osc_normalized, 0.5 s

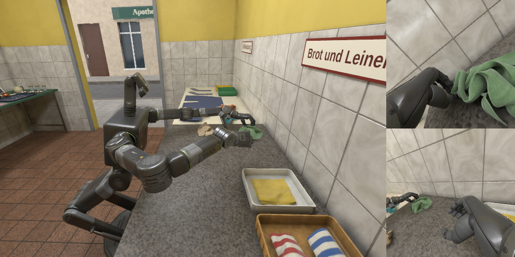R 619 -136 161, 4 77 -64, 99 4 11, 42, tips 15 19 124, 21 75 125, 4 75 125, -13 76 121, -27 78 109. L 835 316 22, 51 -17 -84, -80 26 -54, 6, tips 15 -36 124, 21 -56 125, 4 -57 125, -13 -50 121, -28 -54 109. Base. Camera 381 -968 604, 1 91 -41, 100 -3 -3

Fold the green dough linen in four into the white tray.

[0.000, 0.000, 0.000, 0.000, 0.000, 0.000, 0.13, 0.000, 0.000, 0.000, 0.000, 0.000, 0.000, 0.000, 0.000, 0.000, 0.000, 0.000, 0.000, 0.000, 0.000, 0.000, 0.005, 0.001, -0.003, 0.000, 0.000, 0.000, 1.00, 0.000, -0.047, -0.003, 0.001, 0.038, -0.003, 0.000, 0.044, 0.003, 0.000, 0.000, 0.000, -0.001, 0.019, 0.000, 0.000, 0.000, 0.000]
